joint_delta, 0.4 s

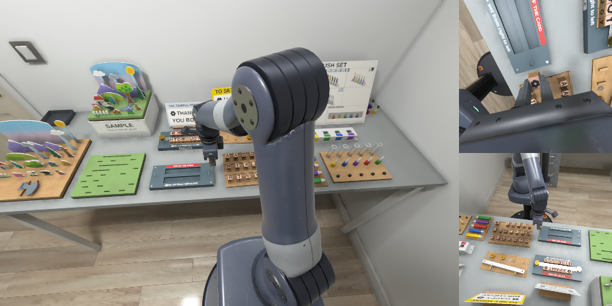R joints -25 33 92 0 55 115, 449 183 103, 0 0 -100, 100 1 0, 19. Torso joints 486. Base. Camera 16 148 685, 62 -5 -78, -7 -100 0

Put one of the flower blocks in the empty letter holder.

R428574417504507572481
